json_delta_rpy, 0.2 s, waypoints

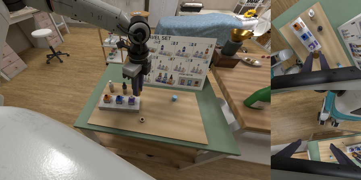R 298 -224 348, 0 0 -100, 0 100 0, 128. L 434 174 138, 1 -1 -100, 99 -10 1, 25. Base. Head 27 48. Camera 140 36 506, 60 30 -74, 45 -89 0

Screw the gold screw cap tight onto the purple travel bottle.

{"right": {"position": {"x": 0.1, "y": -0.2, "z": 0.1}, "rotation": {"roll": -0.1, "pitch": -0.1, "yaw": 0.0}}, "left": {"position": {"x": -13.2, "y": 23.1, "z": 3.7}, "rotation": {"roll": 0.4, "pitch": 0.3, "yaw": 12.8}, "grip": 0.00}, "base": {"forward": -0.1, "left": 0.0, "turn_left": 0.0}, "head": {"pan": -0.1, "tilt": 0.0}}
